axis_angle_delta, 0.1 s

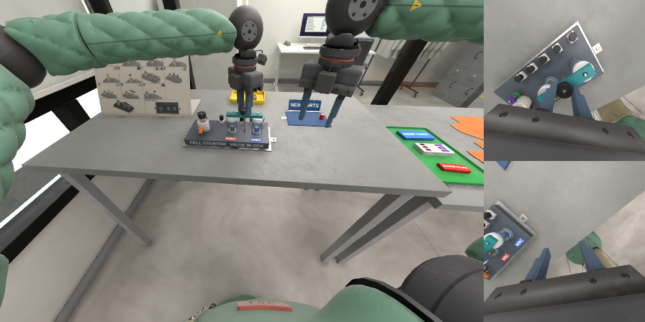R 476 -266 1022, 0 0 -100, -70 -71 0, 56. L 640 -114 979, 0 0 -100, -89 -46 0, 28. Camera 141 -18 1228, 71 -12 -69, -17 -99 0

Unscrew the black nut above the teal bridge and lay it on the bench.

right position: 0.0 0.0 0.0
left position: 0.0 0.0 0.0; rotation: 0.00 -0.07 1.00 3.5; gripper: 2.0
